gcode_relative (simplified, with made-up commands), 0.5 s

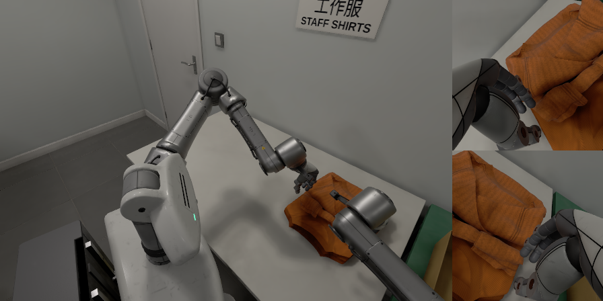R 592 -146 145, -9 0 -100, 100 0 -9, 31, tips 15 29 133, 25 76 135, 6 77 135, -11 76 131. L 585 75 144, -9 0 -100, -100 1 9, 27, tips 15 -31 133, 24 -73 135, 6 -74 135, -11 -76 132. Base. Camera 52 -257 792, 40 67 -63, 85 -53 -2

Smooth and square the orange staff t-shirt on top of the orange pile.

T1 G91 G1 X-7.0 Y-0.5 Z-21.2 A0.0 B-2.2 C0.2 S31.2
T1 M100 (thumb) 0.6 -0.2 0.0
T1 M100 (index) 0.5 -1.6 0.0
T1 M100 (middle) 0.0 -2.3 -0.7
T2 G91 G1 X-11.7 Y-0.3 Z-22.0 A-0.1 B-1.7 C0.0 S32.6
